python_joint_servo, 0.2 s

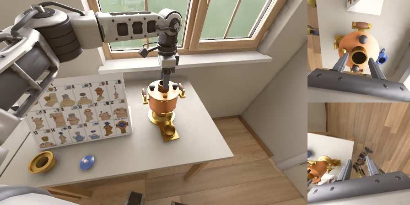R joints 0 125 17 119 -52 87 80, 319 -320 364, 0 0 -100, -73 -68 0, 42. L joints 99 13 -97 69 -80 89 161, 523 47 236, 0 0 -100, 96 28 0, 60. Torso joints 400. Base. Head 11 46. Camera 119 15 524, 68 13 -72, 19 -98 0
right.servo_j([0.000, 2.174, 0.298, 2.072, -0.903, 1.511, 1.398])
right.gripper.move(0.042)
left.servo_j([1.728, 0.232, -1.691, 1.197, -1.395, 1.548, 2.806])
left.gripper.move(0.060)
torso.move(0.400)
base.move(0.000, 0.000, 0.000)
head.move(0.190, 0.806)

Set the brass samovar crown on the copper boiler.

left.servo_j([1.705, 0.234, -1.701, 1.204, -1.412, 1.523, 2.809])
